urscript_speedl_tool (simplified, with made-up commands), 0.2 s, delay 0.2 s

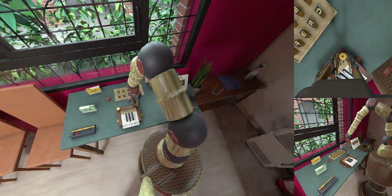R -92 828 473, 0 100 0, 87 0 -50, 25. Base. Camera 905, 0 84 54, 100 0 0

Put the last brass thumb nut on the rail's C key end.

speedl(in_tool([-0.002, 0.001, 0.000, 0.00, 0.02, 1.99]), a=5)
rq_move(221)
set_base([0.000, 0.000, 0.00])
